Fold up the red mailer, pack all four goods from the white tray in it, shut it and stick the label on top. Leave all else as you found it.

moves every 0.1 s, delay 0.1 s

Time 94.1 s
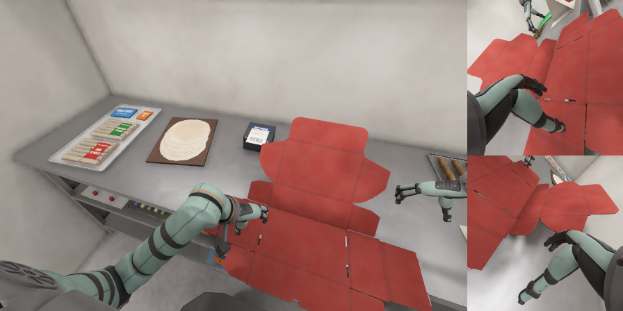C545 R623619316506600494423509564081t514483600i519583604m504579601e609596245 L510628309507600503410507457068t513501605i518421606m503420605e429624272 E519541

Ri499502500m500506502
hold
hold
B495495500
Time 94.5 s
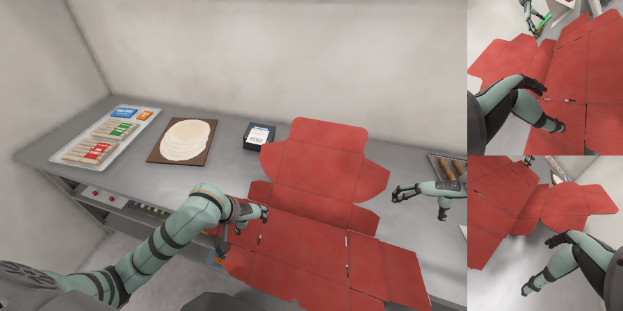C545 R623619316506600494423509564081t513489603i517588604m503590605e609596245 L510628309507600503410507457068t513501605i518421606m503420605e429624272 E519541

B485487500
B474479500
L502496492 B465471500
B459465499
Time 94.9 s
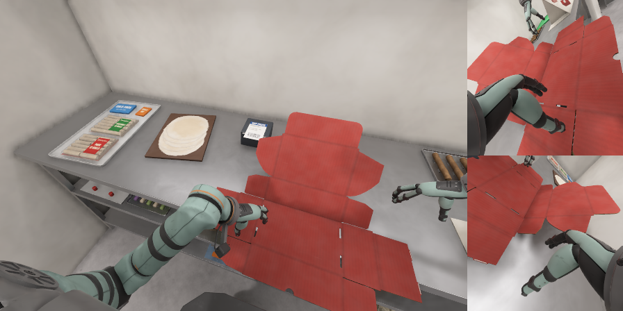C545 R623619314507600494423509563081t513489603i517589604m503590605e611596242 L510628307507600503410507457068t513501605i518421606m503420605e430624269 E519541

B456463499
B457463500
B460466500
B467472500
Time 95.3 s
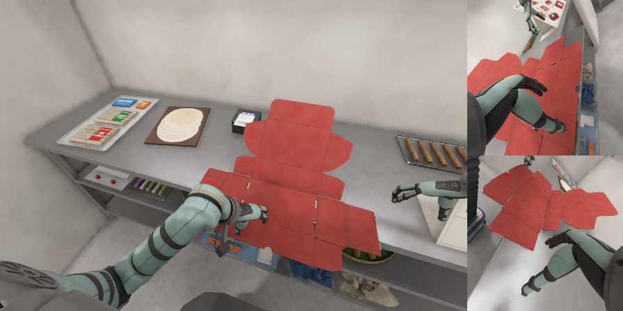C545 R623619317506600494423508564081t513489603i517589604m503590605e609596246 L509627310506600504410507457068t513501605i518421606m503420605e429624274 E519541

B476480500
B487489499
hold
hold
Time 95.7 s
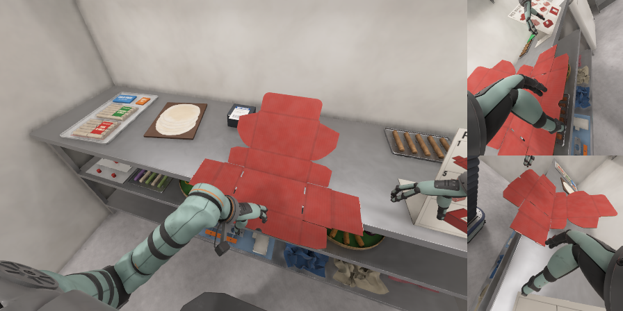C545 R622619317506600495423508564081t513489603i517589604m503590605e609596247 L509627310506600504410507457068t513501605i518421606m503420605e428624274 E519541

hold
hold
hold
hold
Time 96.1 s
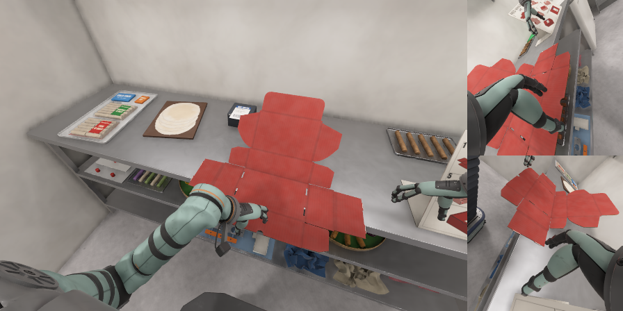C545 R623619316506600494423509564081t513489603i517589604m503590605e610596244 L510628309507600503410507457068t513501605i518421606m503420605e430624271 E519541

hold
hold
hold
hold
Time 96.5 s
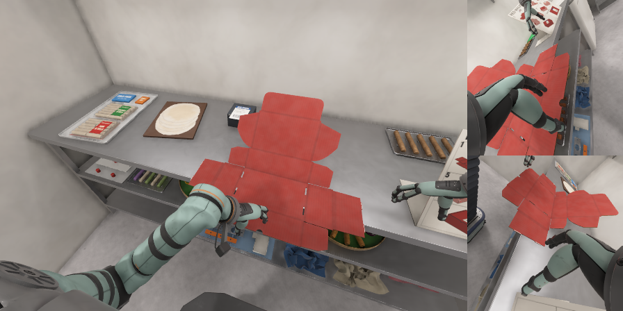C545 R623619316506600494423509564081t513489603i517589604m503590605e609596245 L510628309507600503410507457068t513501605i518421606m503420605e430624272 E519541

Li500492499m500486499
Li501480493m500479496
Li502481493m501479495
Li502485494m501480493
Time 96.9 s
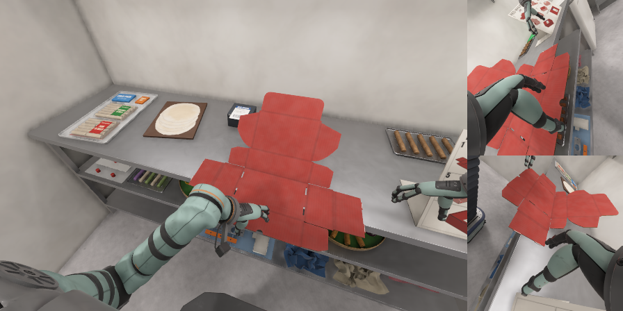C545 R623619316506600494423509564081t513489603i517589604m503590605e609596245 L510627309507600503410507457081t513501605i518409603m503406604e429624272 E519541

Li503485491m500482491
Li502487491m500485493
Li501490492m500489494
Li501490491m500492496
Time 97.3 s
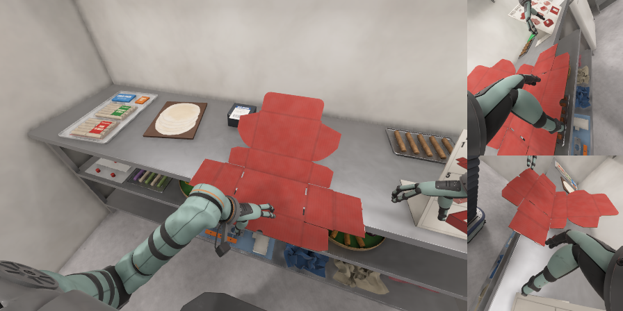C545 R623619316506600494423509564081t513489603i517589604m503590605e609596245 L510627309506600503410507457081t513501605i521391593m504385595e429624272 E519541

Li501490490m500493496
Lm500494496
Lm500494495
Lm500494495
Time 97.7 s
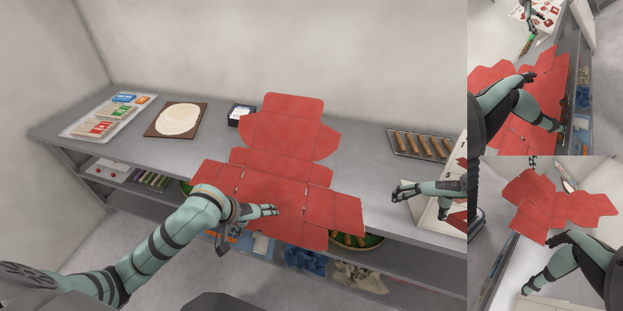C545 R623619316506600494423509564081t513489603i517589604m503590605e609596245 L510627309506600503410507457081t513502605i522380582m504375589e429624272 E519541

hold
hold
hold
L499498498
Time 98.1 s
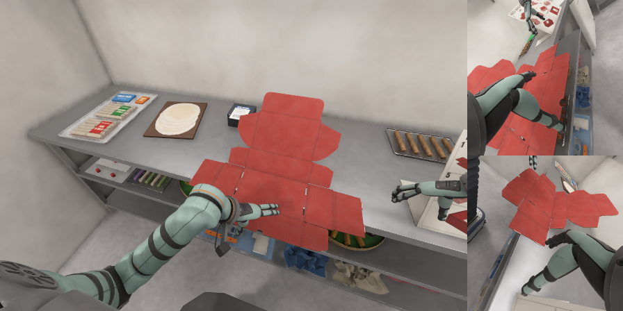C545 R623619316506600494423509564081t513489603i517589604m503590605e609596245 L510627309507600503410507457081t513502605i522380582m504371585e429624272 E519541

hold
hold
hold
R478498508501499501500t500505501i500495501m500494500 L488506496500499499500
R456497516 L476513492501498499500
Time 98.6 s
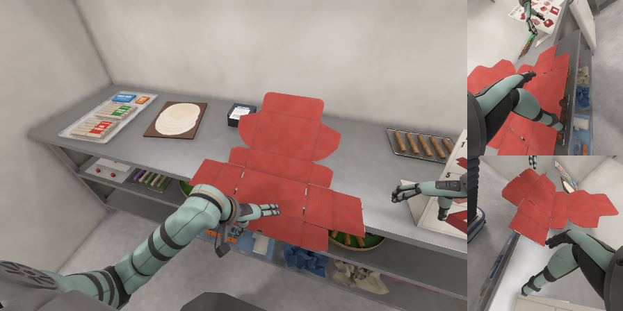C545 R622619317506600494423508563081t513489603i517589604m503590605e608597245 L509628309507600503410507457081t513501605i522380582m504371585e427624270 E519541

R448496519501498501500t500505501i500495500m500494500e481510513 L471515490501498498500
R447496519502498502500t500506500i500495500m500494500e478510515 L472515490501498498500
R448497519502498502500t500507501i500497500m500498500e478508515 L473516491501498499500
R450498519502498502500t500520501i500489501m500493500e478506516 L474516491501498499500
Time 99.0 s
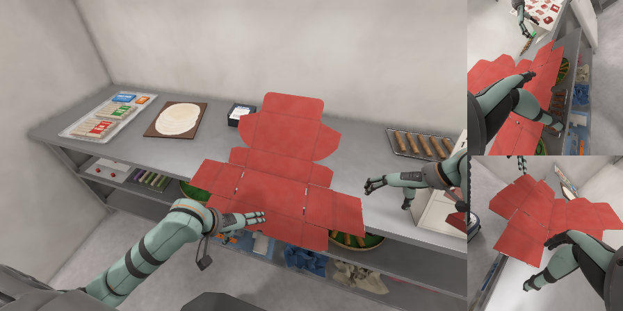C545 R603618324505600496421506562075t513495604i517582605m504583605e602600250 L499634305509599505411510455081t513501605i522380582m504371585e417623260 E519541

R450498519502498503500t500504500i500497500m500498500e477505517 L474516491501498498500
R450497519502498502500t500498500i500501500e475504517 L475517491
R450498519502498502500e474502517 L477518491501498499500
R450500519502498502500t500494499e473501517 L481520491501498499500
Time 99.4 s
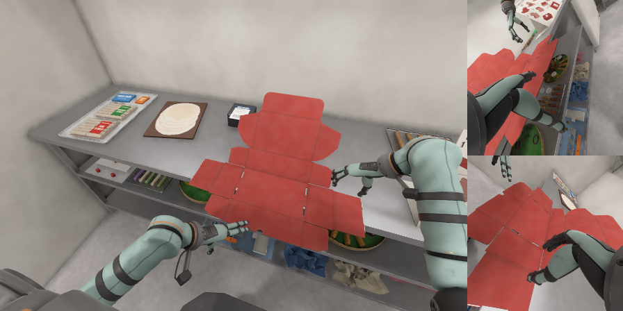C545 R580618334502600498420503559060t513505605i517577606m504579605e592603257 L488642302511599506413513453081t513501605i522380582m504371585e405618247 E519541

R451506520502497501500e473500516 L492523492
R453511521502496500500e481495515 L503523495
R455514522503496499500e490490515 L510520499
R457517522503496499500e493486516 L514516503
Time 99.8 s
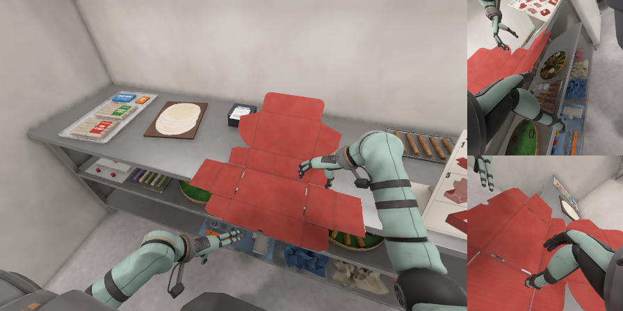C545 R559621343501600500417500555068t513499604i517580606m504579605e582602265 L484652299512599507414514451081t513501605i522380582m504371585e403616239 E519541

R462522519503496499500e494486515 L515508507
R470527514503497499500e494489512 L515502509
R484531507e493497505 L515499510
R496531502 L513496510
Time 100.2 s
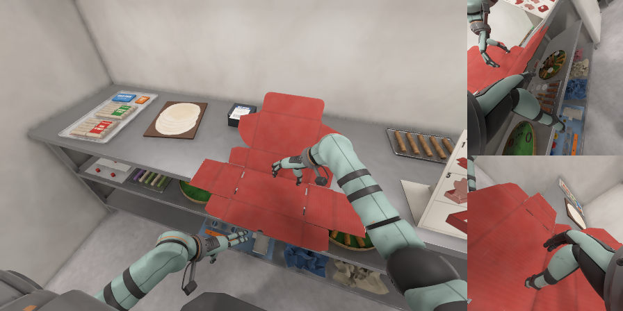C545 R542631352503600503414501551068t513499604i517580606m504579605e578596271 L490657302512599507414514451081t513501605i522380582m504371585e409620242 E519541

R501525499 L509485506
R502516498 L504472503499500501500
R501508498 L503462506498500504500e510505522
L504458512496500507500m500499497e517506536
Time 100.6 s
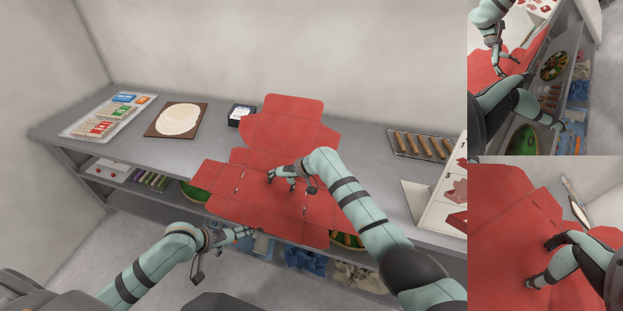C545 R540641353502600505414499550068t513499604i517580605m503579605e576597271 L494651305511599506414513451081t513501605i522380582m504372587e413622247 E519541

Ri502500500 L507459521495500508500m499494492e522504550
L510464528495500508500m498494492
Rt502501501m500501501 L513473532494500508500m497491488
Ri502500500 L514481535493500507500m496490487
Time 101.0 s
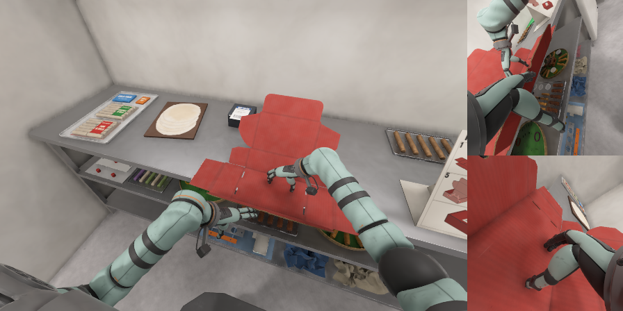C545 R540641354502600505414499551069t512498604i517580605m504579605e576597271 L497634315498600498413497451081t513501605i522380582m505374588e424622274 E519541

Ri502500500 L513491535492499506500m494489485
Ri502500500 L512500533492499505500m493490486e521489534
L510507528493500504500m492495491e519492523
Rt502502501 L508510522494500504500m493502502
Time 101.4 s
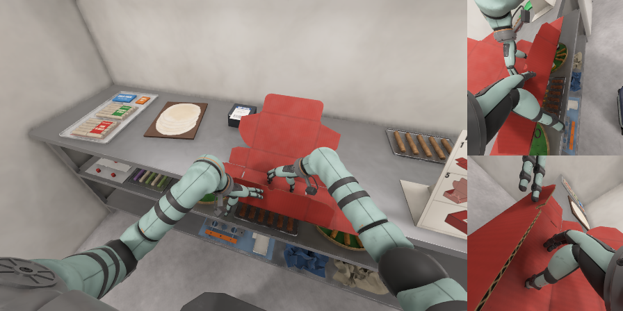C545 R540641354502600506414499551069t512498605i518580605m504579605e576597272 L502632328489598486413484453081t513501605i522380582m503364575e433617289 E519541

Rm499502501 L504506512m495507510
Ri501499500 L501502504m496515518
Rt503502500 L497496492502498500500m495515518
Rt502503500i500496500m501499500 L493491481504498499500m495515518
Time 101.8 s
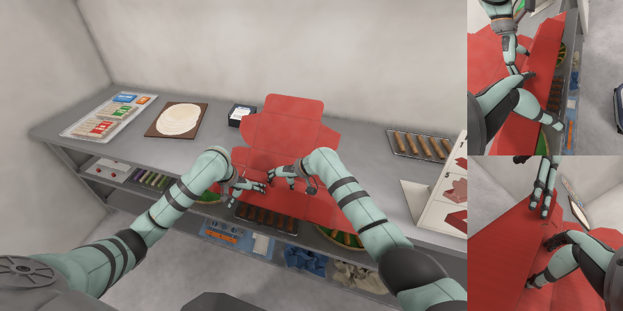C545 R540641354503600506414499551069t511498605i519580605m503579605e576597272 L503633332488598485413483454081t513501605i522380582m503366579e434617290 E519541

Rt501509501i499493501m500497500 L490492473506499497500m496516515
Rt501515501i498490501m500495500 L488496468508499496500m500510509e483512467
Rt501512501i498492501m500497500 L487504466507499496500m504501501e481513457
Rt501509501i499494501m500498501 L486510468504498494500m505491492e478510452
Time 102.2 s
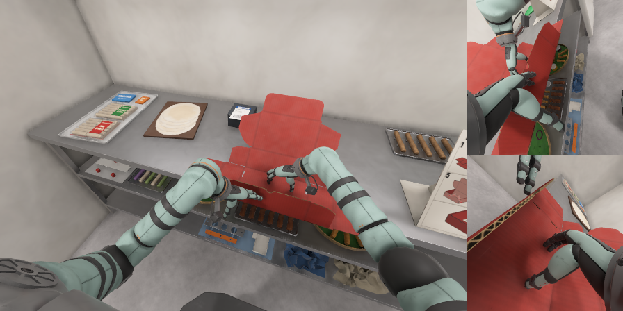C545 R540641354502600505414499550068t512498605i519579605m503578605e576597271 L499631322494600495413492451081t513501605i522380582m500383597e428621281 E519541

Rt501506501i499496501m500500501 L480508478497494489500m503489489e475505455
Rt501504501i499497501m500501501 L474502488489489486500m501491491
Rt501503500m500501500 L470498495484486484500
L470495500482485483500
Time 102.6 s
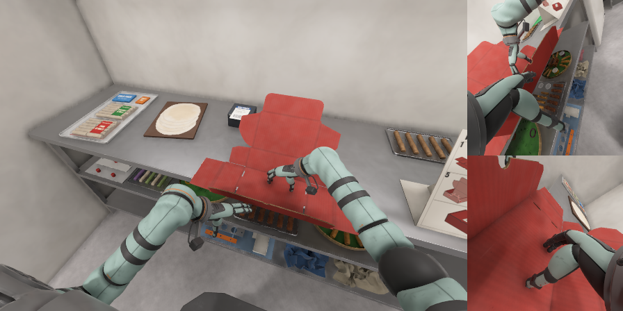C545 R540641354502600505414499550067t511499605i518579606m503577605e576597272 L491633312510599491418503443081t513501605i522380582m504373588e417623262 E519541

Rt501507500i500495500m501500500 L470492502482484483500
L470491503482484483500e483492476
Rt501505501i500496500 L470490503481484483500e486492477
Rt501504501i499497501m500501501 L473490503483485484500e488492481
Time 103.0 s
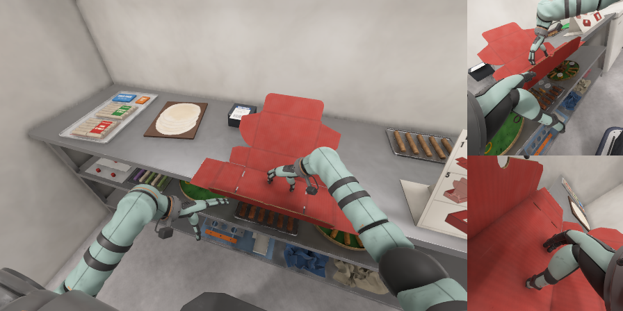C545 R540641354502600505414499550067t511499604i518579605m503577605e576597272 L478630311539587471435504424081t513501605i522380582m504371586e407619251 E519541

Ri499498501 L483494503490491490500e492496489
Rt501503500m500502500 Le498499497
Ri500499500
Rt501502500
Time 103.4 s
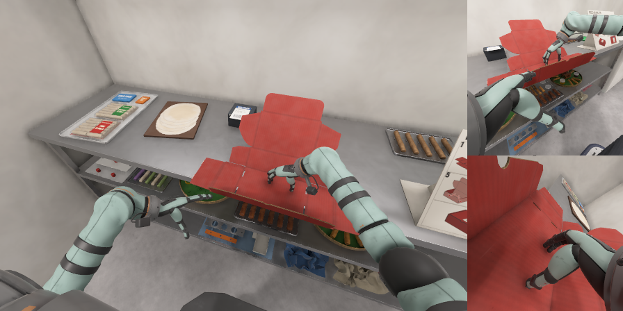C545 R540641354502600506414499550067t511499604i518579606m503577605e576597272 L471627312557574465447501415081t513501605i522380582m504371586e404617246 E519541

L501499500
Rt501501500
R502507499 L508501500504504504500
L522506499511512511500
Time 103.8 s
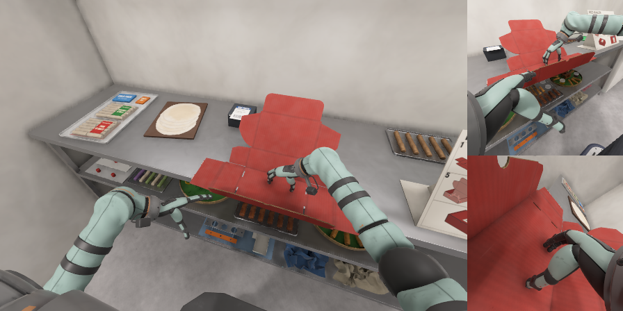C545 R540641354502600505414499550068t511499604i518579605m503578605e576597272 L472628312556575465446501416081t513501605i522380582m504371586e404617245 E519541

Ri500499500 L532510498516517516500e515509524
L535509499518518518500e519510526
L535507500518518518500e521508529
L535506501518518517500
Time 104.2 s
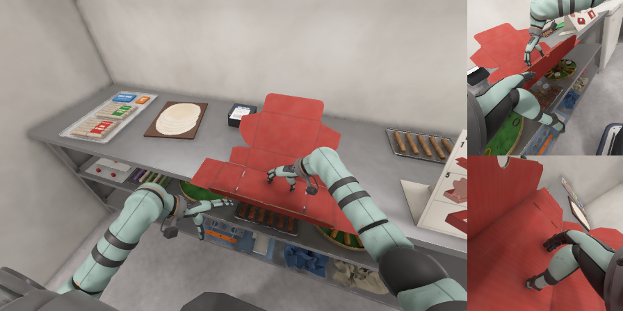C545 R540641354502600505414499550068t511499604i518580605m504578605e576597271 L484633312528593475426504433081t513501605i522380582m504371586e410621255 E519541

L533501507517516517500
L529493517514512516500
L524490526507507514500e528494550
L519491535499503511500e528489550
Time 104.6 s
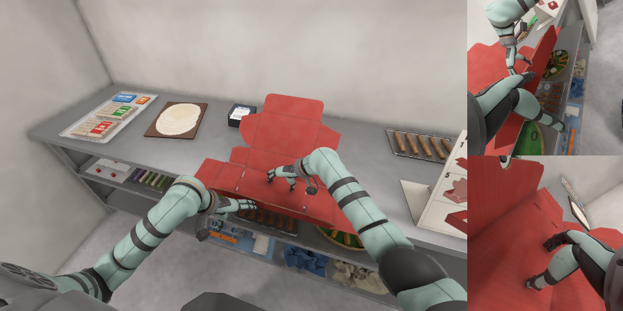C545 R540641354502600505414499550068t511499604i518580605m504578605e576597272 L498632319497600494413495451081t513501605i522380582m505372587e424621277 E519541

L515495537494501508500m498498498e524486545
L512502533491500506500m496496495e521486535
L510509526492500505500m494494492e518490523
L507515519495500504500m492495492
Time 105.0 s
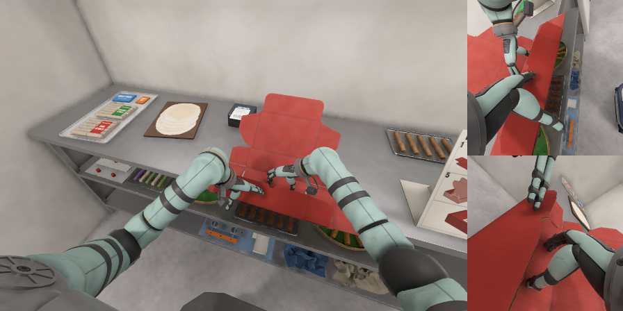C545 R540641354502600505414499550068t511499604i518580605m503578605e576597271 L502632331487598485413481454081t513501605i522380582m506372587e432616291 E519541

L504516511497500504500m488495491
L503512506m484498494
Lm484504504
L502506503497498504500m484510512
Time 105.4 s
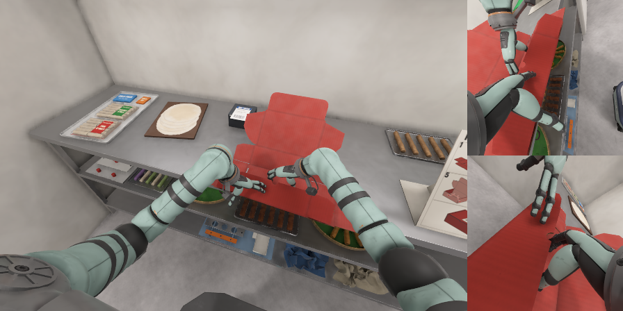C545 R541641354502600506414499551068t510499604i517580605m503578605e576597272 L504635335486598484413480456081t513501605i522380582m505366576e435615294 E519541

Lm484506508
Lm484507508
L499501499498497503500m485510511
L496491492500497501500m486517517
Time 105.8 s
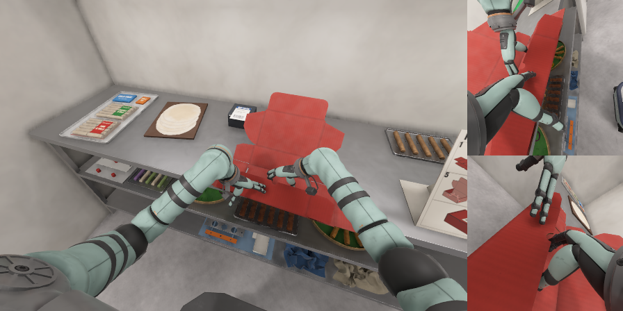C545 R540641354502600506414499551068t510499604i517580605m503579605e576597272 L504635334487598484412481456081t513501605i522380582m501367580e435615294 E519541

L491486483503497499500m490515515
L488488473506498497500m502508509e483510478
L487496467508498495500m515495496
L487504464508499494500m516492493
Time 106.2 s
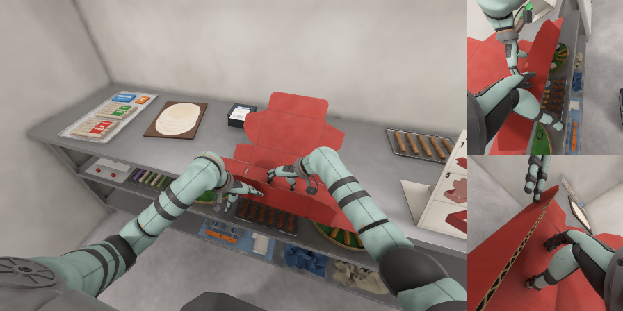C545 R540641354502600505414499550068t512498604i518580605m504579605e576597271 L500630326492599492413489453081t513501605i522380582m493381595e429617288 E519541

L483507468503497492500m514493493
L477506478495492488500m503495494
L472503488488488485500m498497497e474500458
L469498495483485483500m496499499e476497465
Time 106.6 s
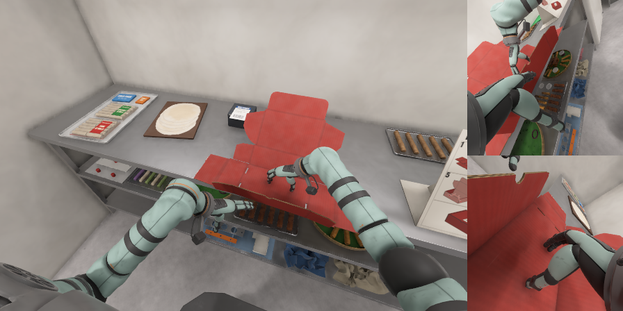C545 R540641354502600505414499550068t512498604i518580605m504579605e576597272 L490633314511599489418503443081t513501605i522380582m507371586e415622264 E519541

L467495500481484482500m497500500e477494471
L467493501481484482500e479493474
L468491502481483482500e482491476
L469490503481483483500e484491478
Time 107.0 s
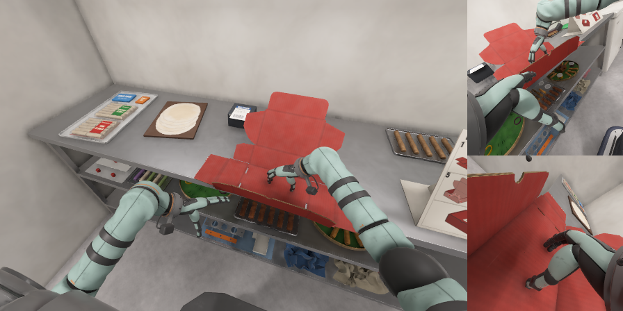C545 R540641354502600505414499550068t511498604i518580605m503579605e576597271 L477630313543585469436504423081t513501605i522380582m504371586e406619252 E519541

L476491502485488487500e489493484
L489495501493494493500e495497493
Le499499498
hold
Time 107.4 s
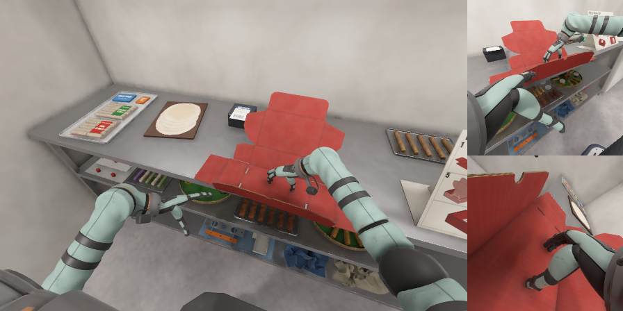C545 R540641354502600505414499551068t511498604i518580605m503578605e576597271 L471627314557574464446501416081t513501605i522380582m504371586e403617248 E519541

hold
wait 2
L502500501
L503500501
hold
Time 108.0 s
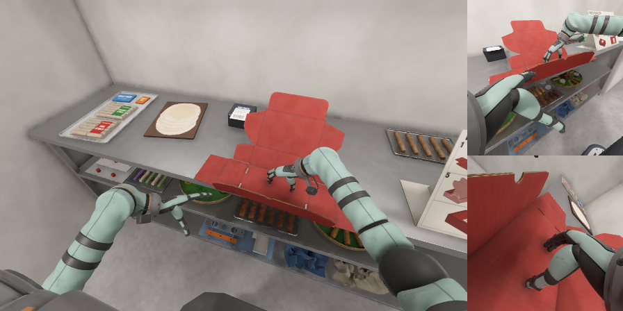C545 R540641354502600505414499550068t511498604i518580605m503578605e576597271 L471628314557574464446501416081t513501605i522380582m504371586e403617248 E519541

hold
hold
Lt498507499i498510510m500509508
Lt500503500i497508508m499516514
Lt501493501i497512511m499518514
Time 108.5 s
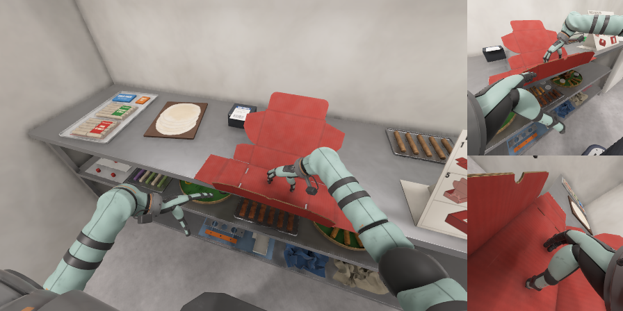C545 R540641354502600505414499550068t511498604i518580605m503578605e576597271 L472628314557574464446501416081t512505604i521386588m504378593e403617248 E519541

Lt502488502i498518511m499519512
Li500518511m499520510
Li500519509m500521508
Lt501497500i500520506m500522506
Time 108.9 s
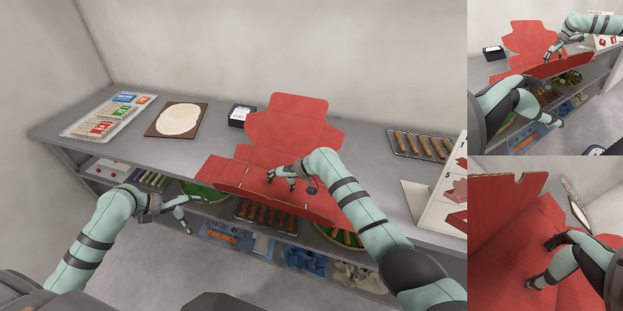C545 R540641354502600505414499550068t511498604i518580605m503578605e576597271 L472628314557574464446501416077t514493606i519405601m503402607e403617248 E519541

Li499520505m500522504
Lt500500499i499520502m500521501
Lt500496499i499517502m500516500
Lt501492498i499515500m500511498
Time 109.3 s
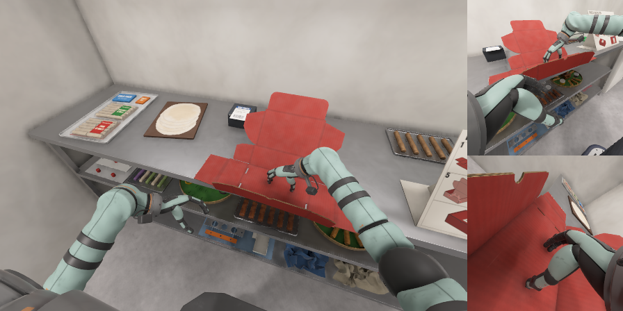C545 R540641354502600505414499550068t511498604i518580605m503578605e576597271 L472628314557574464446501416050t514491606i518429605m503428610e403617248 E519541

Lm501508497
L499499503500500501500t501495499m501506497
L493497522500500504500i500502500m500506497
L487495543501499507500t500499500e495494541
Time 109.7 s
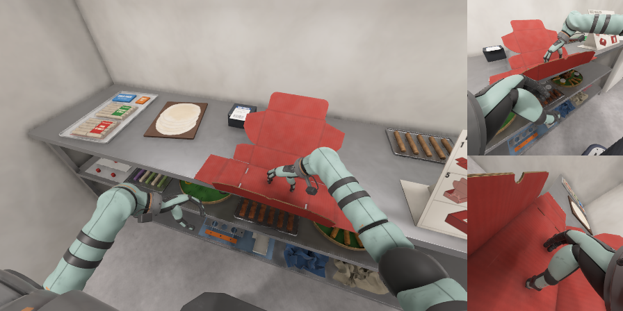C545 R540641354502600505414499551068t511498604i518580605m503579605e576597272 L471628316556575464446500416034t515484605i518438605m504436607e403617249 E519541

L485494552503498508500
L485494552503498508500
L489495553503498510500
L494496554504499512500e509488549
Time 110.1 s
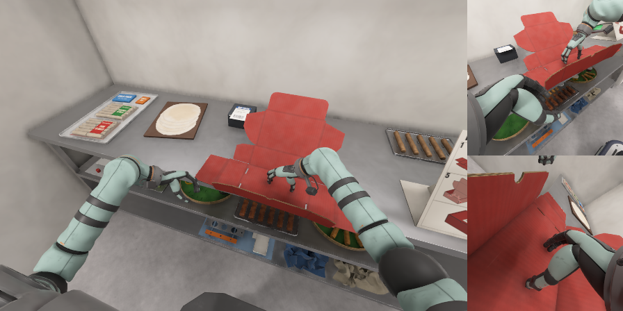C545 R540641354502600505414499551068t511498604i518580605m504578605e576597271 L464626338547582467448496415032t515483605i518439605m503439606e401613268 E519541

L502498554506502515500e517487551
L510501554507504518500e523484553
L515502554507505520500e530482552
L517502553507505520500e536481548
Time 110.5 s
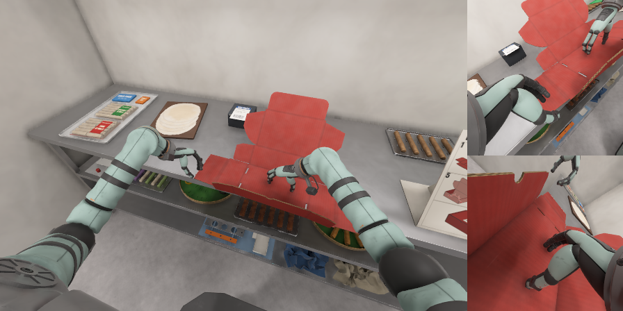C545 R540641354502600505414499550068t512498604i518580605m504578605e576597271 L466627365521594473445489417032t515483605i518439605m503439606e412604296 E519541

L521503549507504517500
L525505545507503514500
L527507544507502513500
L526508541507502512500
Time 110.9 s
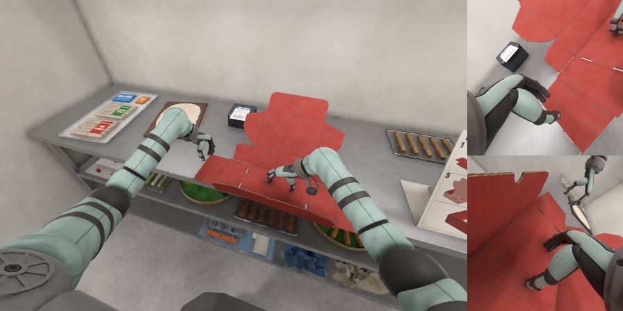C545 R540641354502600505414499550068t512498604i518580605m504578605e576597271 L474629384501598480443484419032t515483605i518439605m503439606e425598309 E519541

L520512529505501508500
L512518516504501505500
L505521507
L502520501
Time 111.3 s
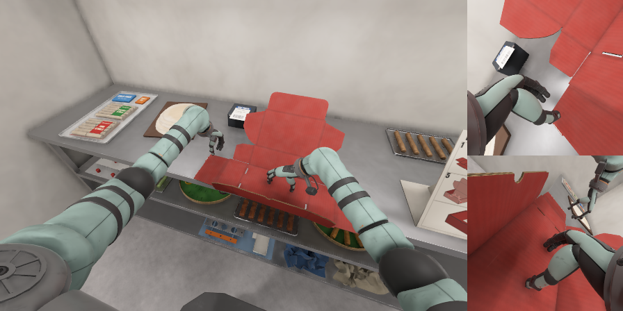C545 R540641353502600505414499550068t512498604i518580605m504578605e576597271 L480637395490598485444482419032t515483605i518439605m503439606e440591317 E519541

L499514495
L497507490
R501507496499499499500 L496503489500499500500
R500507493499498499500 L495501489500497500500
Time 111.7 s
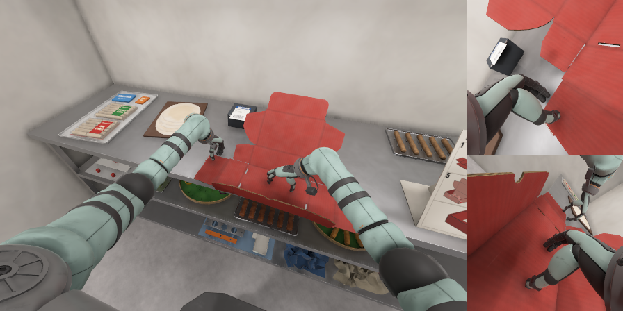C545 R540641353502600505414499550068t512498604i518580605m503578605e576597271 L479641393490599486444483419032t515483605i518439605m503439606e439594315 E519541

R499507492499497499500 L494501488499497500500i500501500m501499499
R499507491499497499500 L494501486499498500500
R499507491499497500500 L494501486499497500500i500503500
R499506492499497500500 L494501487i500504500
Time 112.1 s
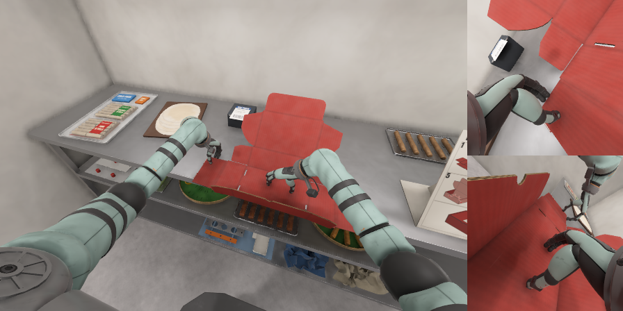C545 R539641351502600506411499546068t510499604i517580605m503579605e577599269 L477641387491599486448483416032t515483605i518438605m504439605e432599310 E519541

R500507494 L497501492500499501500i500504501m500500501
L499500497499499500500i500505501
R502507497499500499500 L500493504499499498500
L501485509499497496500i500503499
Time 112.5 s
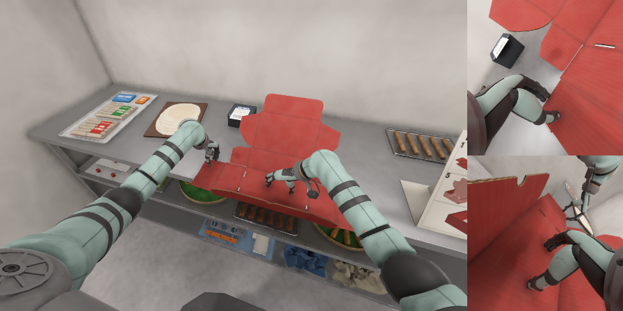C545 R539641350502600506411499545069t509499604i517580605m503579604e577599269 L476640386493599486449484415030t515483605i518442606m504438606e431599310 E519541

L502482510498492487500i500499499
L502484509498487478500i500497499
L502487508498484475500i500496500
L502488508497484474500
